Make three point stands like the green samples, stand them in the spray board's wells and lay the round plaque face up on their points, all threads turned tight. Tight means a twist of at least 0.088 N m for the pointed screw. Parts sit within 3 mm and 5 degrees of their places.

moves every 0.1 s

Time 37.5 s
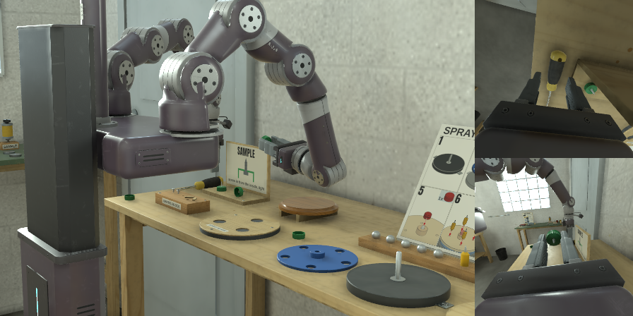C510 R523568666441482579581492558029e532517604 L483604761500600500561500421050e459499717

L498506497500501500500
L497515495500502500500
L497522495
L498523496500501500500
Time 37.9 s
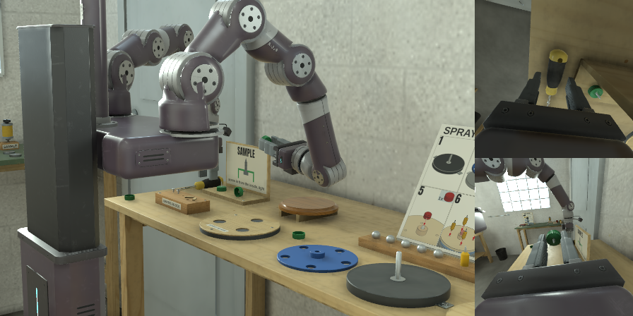C510 R523568666442482579581492558029e532517604 L482611760500600500560500420050e460502718

L499520497
L499515498
L499508499
hold
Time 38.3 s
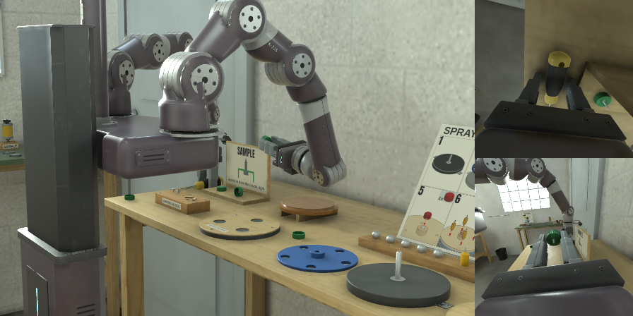C510 R523568666441482579581492558029e532517604 L482617760500600500559500420050e460508719

hold
hold
L500498498500500500460
L500499499500500500460
L500499499500500500461
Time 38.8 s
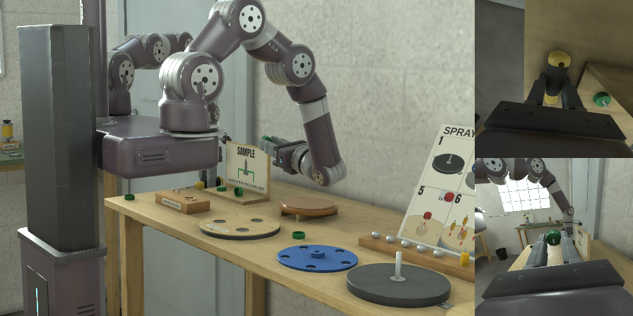C510 R523568666441482579581492558029e532517604 L482617760500600500559500420033e460508719

hold
L500497499
L499493499
L499485499
L498476499
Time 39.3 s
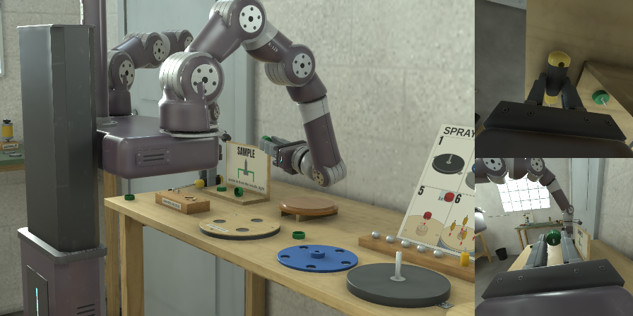C510 R523569667441482579581492558029e532517604 L482614760500600500559500420033e460505719

L496467499
L495462499
L496456498
L496450496
